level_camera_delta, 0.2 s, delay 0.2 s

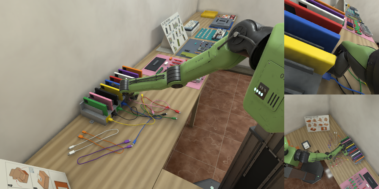R -99 772 890, -22 97 5, 54 7 84, 3, tips 17 35 106, 18 59 107, 7 46 63, -10 43 56. Base. Camera 789, -2 63 78, 100 2 0

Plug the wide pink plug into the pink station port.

R492497503499500503497t505523485i505480486m500500500r500500500 B500500500
